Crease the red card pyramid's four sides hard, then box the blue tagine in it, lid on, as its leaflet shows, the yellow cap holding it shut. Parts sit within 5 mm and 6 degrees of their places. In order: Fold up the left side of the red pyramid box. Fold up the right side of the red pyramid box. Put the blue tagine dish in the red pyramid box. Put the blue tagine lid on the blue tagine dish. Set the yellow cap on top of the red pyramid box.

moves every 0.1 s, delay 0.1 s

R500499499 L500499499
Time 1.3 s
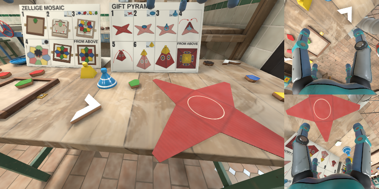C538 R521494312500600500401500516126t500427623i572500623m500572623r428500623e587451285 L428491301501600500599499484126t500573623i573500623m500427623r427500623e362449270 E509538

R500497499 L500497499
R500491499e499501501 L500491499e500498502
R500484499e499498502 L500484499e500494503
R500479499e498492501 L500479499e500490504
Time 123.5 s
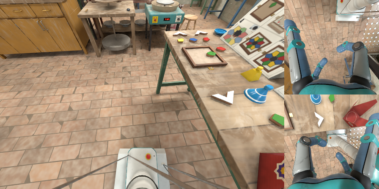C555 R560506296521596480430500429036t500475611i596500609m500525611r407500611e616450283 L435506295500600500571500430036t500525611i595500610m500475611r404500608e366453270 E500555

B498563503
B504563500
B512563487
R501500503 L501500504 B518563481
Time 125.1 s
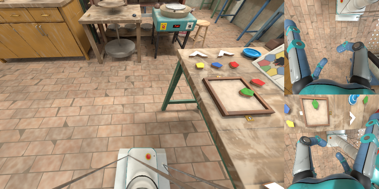C555 R560506295521596480430500428036t500475611i596500609m500525611r407500611e616450283 L435506296500600500571500430036t500525611i595500610m500475611r404500608e366453270 E500555

L501499499 B570549475
B569548475
B569546474
B568545474
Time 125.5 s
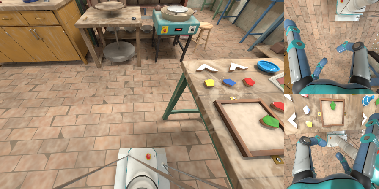C555 R560506295521596480430500428036t500475611i596500609m500525611r407500611e616450283 L435506296500600500571500430036t500525611i595500610m500475611r404500608e366453270 E500555

B565544474
B562542474
B561541474
B557540474
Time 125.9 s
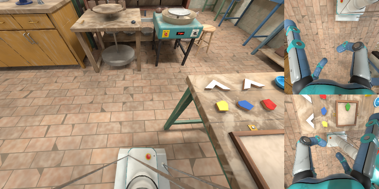C555 R560506295521596480430500428036t500475611i596500609m500525611r407500611e616450280 L435506296500600500571500430036t500525611i595500610m500475611r404500608e366453267 E500555

B552539473
B548538473
R501498497 B543537473
B537536473
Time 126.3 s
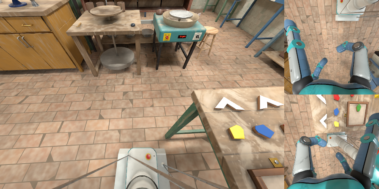C555 R560506295521596480430500428036t500475611i596500609m500525611r407500611e616450283 L435506296500600500571500430036t500525611i595500610m500475611r404500608e366453270 E500555

B532536473
B526535473
B519535473
B513535473
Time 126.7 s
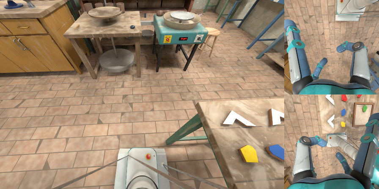C555 R560506295521596480430500428036t500475611i596500609m500525611r407500611e616450283 L435506296500600500571500430036t500525611i595500610m500475611r404500608e366453270 E500555

B507535473
hold
L501498498
hold
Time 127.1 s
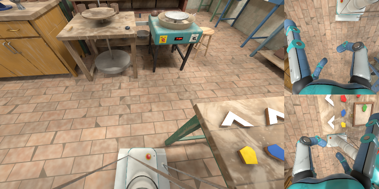C555 R560506295521596480430500429036t500475611i596500609m500525611r407500611e616450283 L435506296500600500571500429036t500525611i595500610m500475611r404500608e366453271 E500555

hold
R498499501
L500499499
hold
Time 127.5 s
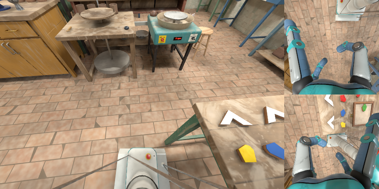C555 R560506296521596480430500428036t500475611i596500609m500525611r407500611e617450283 L435506296500600500571500429036t500525611i595500610m500475611r404500608e367453270 E500555

hold
R500498498
hold
R500499500 B500500500 E494498
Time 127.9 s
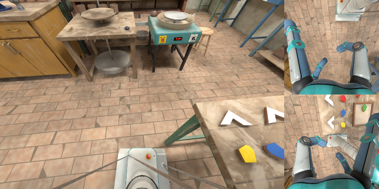C555 R560506295521596480430500428036t500475611i596500609m500525611r407500611e616450283 L435506295500600500571500430036t500525611i595500610m500475611r404500608e366453271 E500555

E474491
E444479
R499498498 L499498496 E410467
E383457
